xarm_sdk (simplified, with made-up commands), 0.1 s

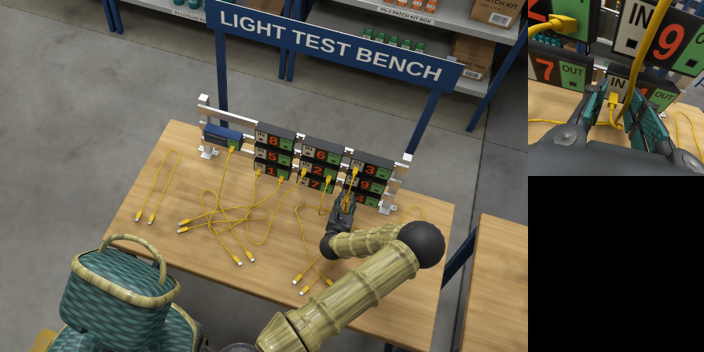R 796 -499 933, 93 -21 -30, -22 -98 -1, 36. Base. Camera -191 -264 2591, 54 4 -84, 11 -99 3
arm.set_servo_cartesian([796.0, -499.3, 933.1, -177.8, -72.5, -14.7])
arm.set_gripper_position(273)
base.move(0.0, 0.0, 0.0)

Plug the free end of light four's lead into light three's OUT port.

arm.set_servo_cartesian([764.2, -491.5, 936.5, -177.7, -72.6, -14.8])
